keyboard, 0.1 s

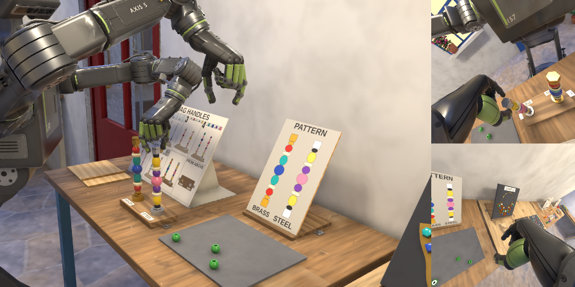R 20 148 864, -1 100 0, 97 1 -24, 20, tips 15 22 125, 15 72 125, 6 43 73, -10 40 66, -21 39 59. L -158 324 1095, 2 100 1, 76 -2 65, 18, tips 16 -24 124, 16 -71 125, 6 -44 66, -10 -42 58, -22 -41 52. Base. Camera 547, 0 27 96, 100 -2 0

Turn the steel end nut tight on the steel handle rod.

L> d1 q11 z3 thumb 0 -1 0 index -1 0 0 middle 0 0 3 ring 0 -1 3 little 0 -1 2
